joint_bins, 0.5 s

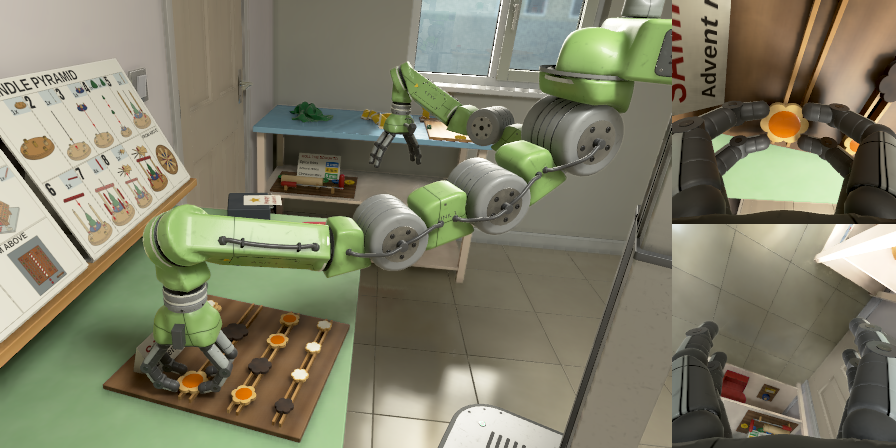R joints 15 24 72 16 121 147 53, 594 -329 130, 0 0 -100, 60 80 0, 126, tips 18 -74 147, 18 74 147, -18 74 147, -18 -74 147. L joints 48 55 6 39 136 124 118, 492 650 17, 0 0 -100, -87 -49 0, 28, tips 18 23 131, 18 -21 131, -18 -22 131, -18 22 131. Torso joints 613. Base. Camera 25 1065 566, 44 -80 -41, -86 -50 5

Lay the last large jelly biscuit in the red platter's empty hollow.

128 128 128 128 128 128 128 255 128 128 128 128 128 128 128 128 128 128 128 128 128 127 130 129 126 131 126 26 128 128 127 128 131 126 128 132 126 128 125 126 128 128 128 128
